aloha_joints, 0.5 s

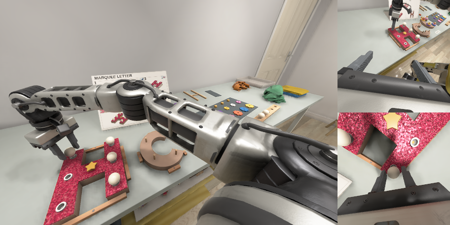R joints 94 -3 -97 43 -81 88 -167, 559 6 68, 0 0 -100, -54 84 0, 41. L joints 5 57 40 117 -67 97 -30, 348 326 221, 41 -72 -56, -87 -50 0, 110. Torso joints 289. Base. Head -44 32. Camera 104 -62 405, 61 -59 -52, -70 -72 0
[0.086, 1.003, 0.701, 2.046, -1.164, 1.698, -0.521, 1.00, 1.649, -0.054, -1.698, 0.754, -1.420, 1.541, -2.915, 0.37, 0.289, 0.000, 0.000, 0.000, -0.770, 0.550]

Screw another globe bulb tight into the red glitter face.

[0.085, 1.003, 0.702, 2.046, -1.164, 1.698, -0.521, 1.00, 1.649, -0.054, -1.698, 0.754, -1.419, 1.541, -2.898, 0.26, 0.289, 0.000, 0.000, 0.000, -0.772, 0.550]
